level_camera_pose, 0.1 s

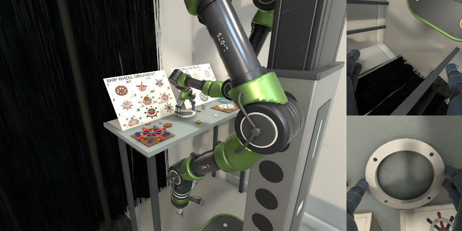R 65 402 1131, -1 100 0, -78 -1 -62, 113, tips 0 -64 145, 12 66 146, -12 66 146. L 36 607 632, 22 72 66, -41 68 -61, 126, tips 0 75 145, 12 -74 147, -12 -74 147. Base. Camera 1225, -1 35 94, 100 4 0
R516601533499600500422499438113t500500500i500500500m500500500 L509652408522572566459568439126t500500500i500500500m500500500 B500500500

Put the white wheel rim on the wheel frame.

R515593531499600500424499436099t500516502i500486503m500487503
